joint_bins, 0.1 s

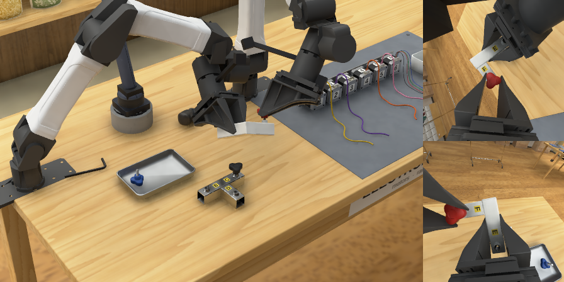R joints 76 39 77 77 152 -100, 325 60 145, 83 -31 -45, -15 -92 36, 25. L joints 11 -3 109 53 54 50, 333 119 168, 17 -63 -76, -47 62 -62, 28. Camera 1216 -700 986, -63 49 -60, 60 80 2

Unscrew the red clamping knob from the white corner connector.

128 128 128 128 128 128 50 123 112 157 96 118 175 84
